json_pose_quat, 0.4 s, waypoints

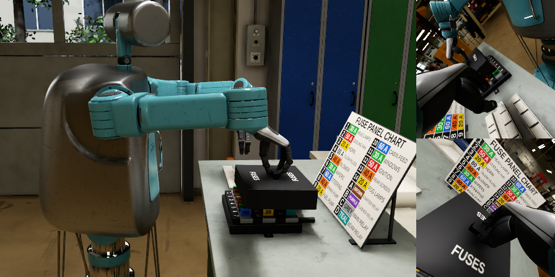R 482 -21 154, 0 0 -100, 100 1 0, 11, tips 15 34 124, 21 60 126, 4 61 125. L 424 234 147, 0 -9 -100, -1 100 -9, 35, tips 15 -22 124, 21 -71 125, 5 -72 125. Base. Camera 219 -1284 559, 6 97 -24, 100 -6 1
{"right": {"position": [0.482, -0.021, 0.154], "rotation": [0.000, -0.704, -0.710, 0.002], "gripper": 0.011, "thumb": [0.015, 0.034, 0.124], "index": [0.021, 0.060, 0.126], "middle": [0.004, 0.061, 0.125]}, "left": {"position": [0.424, 0.234, 0.147], "rotation": [0.000, -0.005, 0.999, -0.043], "gripper": 0.035, "thumb": [0.015, -0.022, 0.124], "index": [0.021, -0.071, 0.125], "middle": [0.005, -0.072, 0.125]}, "base": [0.000, 0.000, 0.000]}

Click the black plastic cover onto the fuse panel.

{"right": {"position": [0.482, -0.012, 0.155], "rotation": [0.000, -0.704, -0.710, 0.000], "gripper": 0.000, "thumb": [0.016, 0.045, 0.121], "index": [0.021, 0.050, 0.123], "middle": [0.004, 0.057, 0.124]}, "left": {"position": [0.424, 0.233, 0.148], "thumb": [0.015, -0.022, 0.125]}}
